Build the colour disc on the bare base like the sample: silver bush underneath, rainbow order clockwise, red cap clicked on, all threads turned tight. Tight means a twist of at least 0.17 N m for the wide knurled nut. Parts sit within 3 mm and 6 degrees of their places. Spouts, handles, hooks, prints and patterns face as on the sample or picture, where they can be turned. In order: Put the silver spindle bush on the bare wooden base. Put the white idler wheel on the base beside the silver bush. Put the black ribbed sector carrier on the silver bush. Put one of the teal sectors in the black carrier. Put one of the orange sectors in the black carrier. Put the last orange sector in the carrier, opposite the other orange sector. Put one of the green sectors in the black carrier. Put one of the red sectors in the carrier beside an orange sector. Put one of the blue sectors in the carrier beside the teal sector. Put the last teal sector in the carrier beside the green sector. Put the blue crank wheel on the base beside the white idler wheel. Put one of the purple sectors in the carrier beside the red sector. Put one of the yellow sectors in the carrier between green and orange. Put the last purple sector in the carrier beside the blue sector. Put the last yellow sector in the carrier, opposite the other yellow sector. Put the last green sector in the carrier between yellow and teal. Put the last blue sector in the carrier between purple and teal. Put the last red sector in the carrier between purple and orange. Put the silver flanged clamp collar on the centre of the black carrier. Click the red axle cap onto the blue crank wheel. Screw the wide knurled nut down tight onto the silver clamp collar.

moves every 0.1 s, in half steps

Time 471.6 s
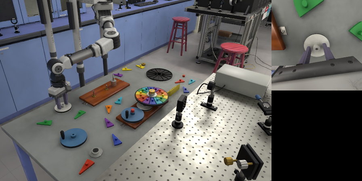C531 R403672483499600500457499410041e466601549

hold
R500500500499500498479
hold
R500500500500500500500
hold
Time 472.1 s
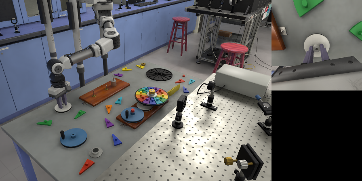C531 R403672483499600500457499410023e465601549

hold
hold
R500500500500500500495
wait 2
R507478505
R517456512e525474503
R543442535e564464516
R566438558e592464529
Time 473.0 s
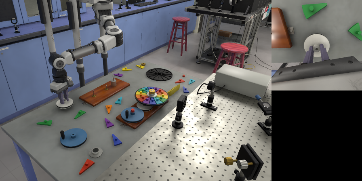C531 R405666485500600499457499410023e472596550

R587448574e610474546
R594458581e611478557
R597470584e610482569
R598478586e603486576
R601482586e597488584
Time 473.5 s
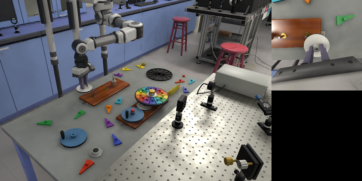C531 R429655506500600499457499410023e501590567

R599488587e589488590
R597498584e580494595
R589510577e571498597
R565524556
R535530531
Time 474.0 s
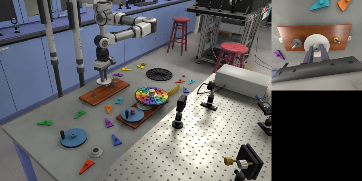C531 R454655527500600499457499410023e521590590

R513522513
hold
R500500500
hold
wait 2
R500508500
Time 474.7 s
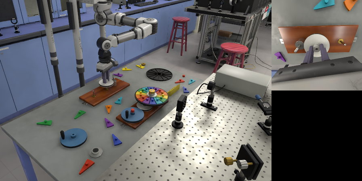C531 R456659530500600500457500410023e522591592

R500516500
R500520500
R500520500
R500524500
R500526500
